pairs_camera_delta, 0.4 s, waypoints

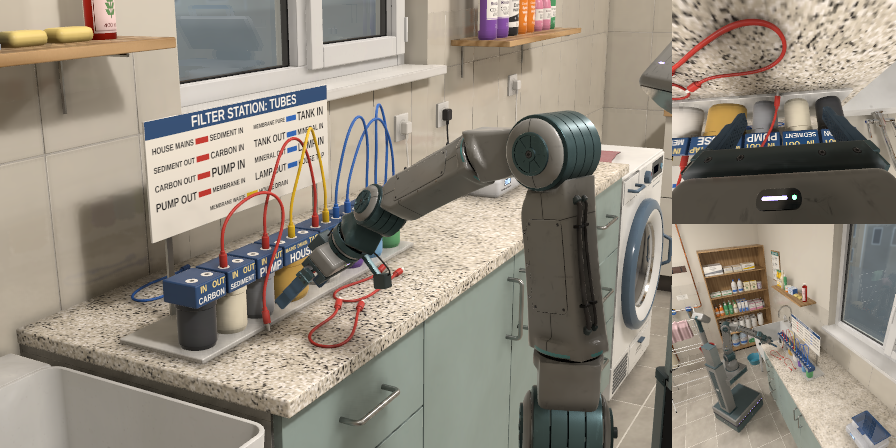R -58 114 1580, -58 61 54, -51 24 -83, 110. Base. Camera 1523, -2 -96 -26

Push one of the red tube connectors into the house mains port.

position x=-4 y=+9 z=+11 rotation rx=-2.7 ry=+0.0 rz=+0.3 grip=-40 | base forward=+0 left=+0 turn_left=+0.0
